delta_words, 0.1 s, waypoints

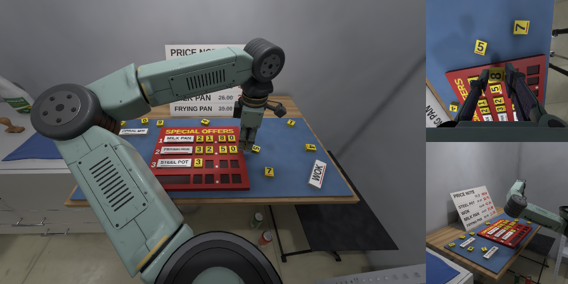R 104 364 356, 1 100 1, -18 1 -98, 31. Base. Head 4 46. Camera 460, 0 72 70, 100 0 0

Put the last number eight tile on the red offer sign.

R left 67 near 21 tipnear 1 ccw 7 close 29 B500500500 E502500
